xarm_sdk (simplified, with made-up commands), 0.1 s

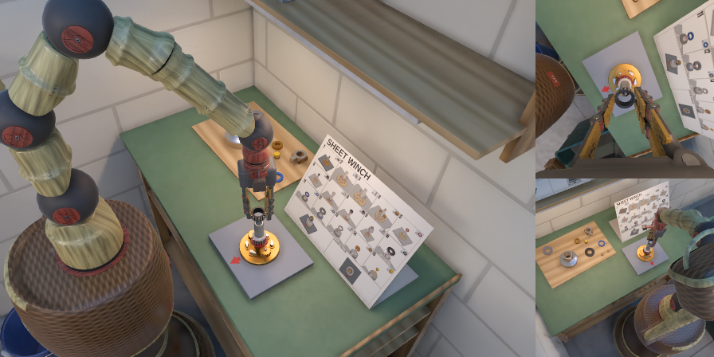R 457 -107 198, 0 0 -100, 94 -33 0, 39. Base. Camera 128 -778 1104, 33 61 -72, 88 -47 0
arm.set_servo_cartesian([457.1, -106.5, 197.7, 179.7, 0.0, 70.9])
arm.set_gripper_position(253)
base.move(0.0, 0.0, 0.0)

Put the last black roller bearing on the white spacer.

arm.set_servo_cartesian([458.7, -106.2, 192.0, 179.5, 0.4, 70.9])
arm.set_gripper_position(198)
base.move(0.0, -0.1, 0.0)
